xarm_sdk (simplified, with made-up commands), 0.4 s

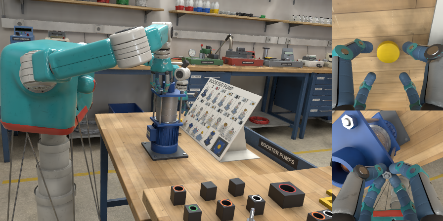R 433 -85 269, 7 14 -99, -87 -47 -13, 10, tips 0 -12 124, 13 0 124, 0 12 124, -14 0 124. L 552 361 54, 0 0 -100, 86 -52 0, 60, tips 0 37 123, 37 0 123, 0 -36 123, -36 0 123. Base. Camera 387 -1174 498, 6 96 -27, 100 -4 7
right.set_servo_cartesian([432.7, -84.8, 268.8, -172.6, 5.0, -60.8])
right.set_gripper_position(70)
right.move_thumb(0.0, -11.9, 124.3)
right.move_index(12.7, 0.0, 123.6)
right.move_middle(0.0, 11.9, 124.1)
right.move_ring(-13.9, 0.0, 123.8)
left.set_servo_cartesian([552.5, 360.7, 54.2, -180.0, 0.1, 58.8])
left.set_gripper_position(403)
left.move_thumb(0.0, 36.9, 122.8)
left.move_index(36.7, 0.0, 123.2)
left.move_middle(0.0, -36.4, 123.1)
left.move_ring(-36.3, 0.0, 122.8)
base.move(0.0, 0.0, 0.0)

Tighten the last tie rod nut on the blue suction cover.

right.set_servo_cartesian([432.2, -85.1, 267.1, -172.6, 5.0, -61.1])
right.set_gripper_position(0)
right.move_thumb(0.0, 7.1, 110.7)
right.move_index(-12.3, 0.0, 105.9)
right.move_middle(0.0, -13.7, 105.5)
right.move_ring(13.5, 0.0, 105.4)
left.set_servo_cartesian([552.4, 360.4, 54.2, -180.0, 0.1, 58.8])
left.move_thumb(0.0, 36.3, 122.8)
left.move_index(36.6, 0.0, 123.1)
left.move_middle(0.0, -36.5, 123.0)
left.move_ring(-36.4, 0.0, 122.7)
